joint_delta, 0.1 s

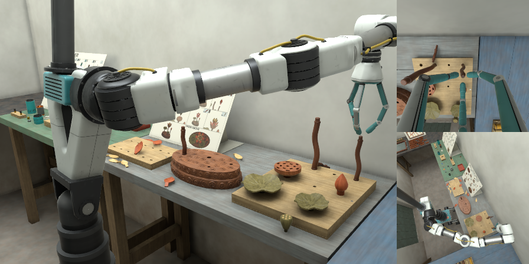R joints 109 41 -92 34 -90 100 -71, 722 -445 199, 0 0 -100, -43 -90 0, 24, tips 0 -18 200, 16 9 199, -16 9 199. Torso joints 247. Base. Camera -327 -885 543, 63 71 -31, 74 -67 -4

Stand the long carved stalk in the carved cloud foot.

R497502500505501498503500i499499500m501500500
